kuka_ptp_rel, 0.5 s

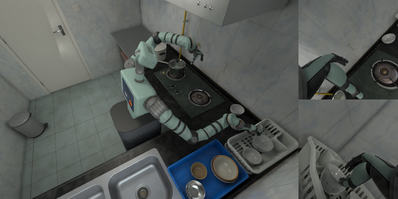R joints 34 47 2 76 2 -69 83, 619 -611 141, 39 -47 -79, 45 -66 61, 28, tips 13 19 104, 18 60 105, 4 59 105. L joints 128 38 -79 83 119 -104 106, 530 -25 402, 0 0 -100, -100 0 0, 81, tips 13 10 103, 18 -89 104, 3 -90 105. Torso joints 224. Base. Camera -180 -696 1061, 25 59 -77, 89 -44 -5

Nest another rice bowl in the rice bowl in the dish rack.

R: PTP_REL {A1 -9.40, A2 5.01, A3 0.66, A4 17.89, A5 18.90, A6 2.26, A7 -13.58}
R: GRIP(28.6)
L: PTP_REL {A1 -0.10, A2 -0.09, A3 -0.01, A4 -0.16, A5 -0.08, A6 0.06, A7 -0.12}
